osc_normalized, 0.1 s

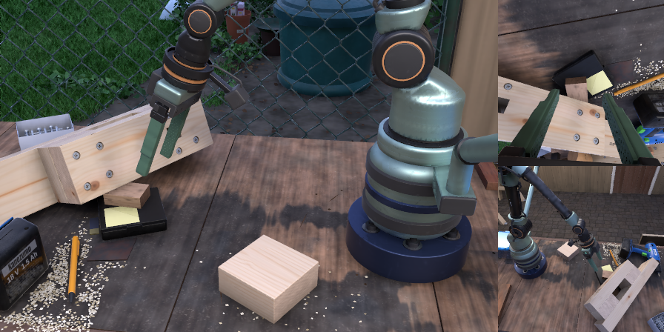R 380 -18 112, 36 -2 -93, 24 97 8, 60. Camera 132 721 526, 12 -86 -49, -99 -14 -1

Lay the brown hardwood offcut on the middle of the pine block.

[0.034, -0.010, -0.069, -0.041, -0.008, 0.083, -0.50]
